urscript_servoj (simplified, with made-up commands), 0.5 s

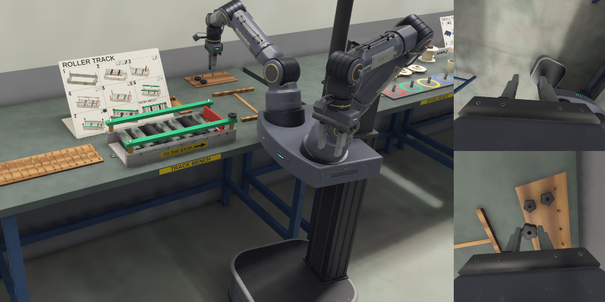R joints 69 45 -36 53 28 69 -96, 110 -784 97, 1 -1 -100, -3 -100 1, 32. L joints -16 -15 -38 99 -28 85 -1, 268 446 332, 0 0 -100, 34 -94 0, 43. Torso joints 581. Base. Camera 1013 1426 981, -36 -79 -49, -92 38 6
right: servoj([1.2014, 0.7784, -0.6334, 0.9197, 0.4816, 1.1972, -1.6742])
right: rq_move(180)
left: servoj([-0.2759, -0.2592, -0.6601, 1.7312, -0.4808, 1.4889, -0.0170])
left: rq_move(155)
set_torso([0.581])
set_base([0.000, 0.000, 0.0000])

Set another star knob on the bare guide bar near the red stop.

right: servoj([0.8411, 0.4487, -0.7293, 1.4257, 0.3049, 1.0320, -1.4956])
right: rq_move(198)
left: servoj([-0.2760, -0.2587, -0.6614, 1.7303, -0.4795, 1.4895, -0.0184])
set_base([0.000, 0.000, 0.0003])
